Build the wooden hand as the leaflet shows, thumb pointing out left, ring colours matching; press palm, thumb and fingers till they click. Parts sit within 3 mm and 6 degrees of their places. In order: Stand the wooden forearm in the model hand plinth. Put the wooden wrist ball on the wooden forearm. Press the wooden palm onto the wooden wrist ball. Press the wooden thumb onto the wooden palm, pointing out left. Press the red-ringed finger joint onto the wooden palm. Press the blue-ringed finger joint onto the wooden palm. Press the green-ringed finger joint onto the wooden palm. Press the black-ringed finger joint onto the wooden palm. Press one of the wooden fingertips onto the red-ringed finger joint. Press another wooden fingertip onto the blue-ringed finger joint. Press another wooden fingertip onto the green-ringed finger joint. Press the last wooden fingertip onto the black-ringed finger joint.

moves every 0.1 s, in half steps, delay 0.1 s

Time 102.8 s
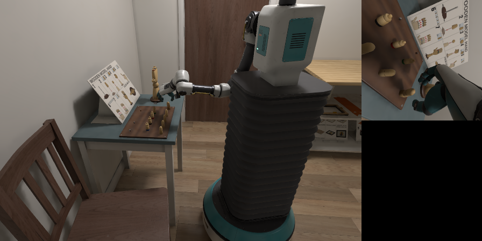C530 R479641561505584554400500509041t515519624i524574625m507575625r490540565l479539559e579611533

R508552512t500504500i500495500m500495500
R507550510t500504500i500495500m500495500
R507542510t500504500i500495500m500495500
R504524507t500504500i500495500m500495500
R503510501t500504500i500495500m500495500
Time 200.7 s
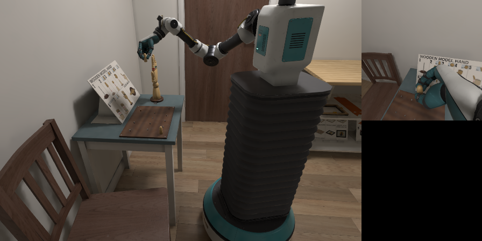C530 R454571553493578438401501512009t516533624i524557625m506558625r490543556l478541551e551576584

R500496607501508502500
R500496609501508502500
R500496609502508499500
R500496607502508499500
R500496607502508499500
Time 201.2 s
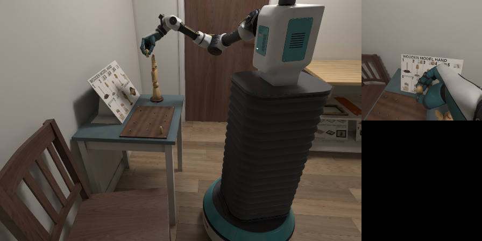C530 R453571579489579439402500518009t516533624i524557625m506558625r490543556l478541551e557564596

R502496606503508501500
R500496607503508501500
R500494607503508501500
R501498596502508499500
R502498579502508499500
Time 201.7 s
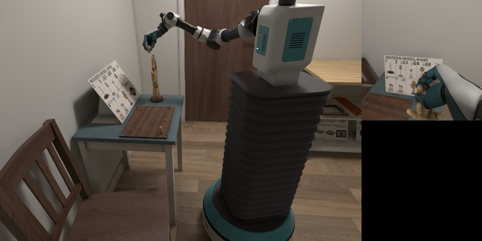C530 R452571605485579441403500525009t516533624i524557625m506558625r490543556l478541551e554557597

R501498552
R501496525
hold
hold
hold
hold
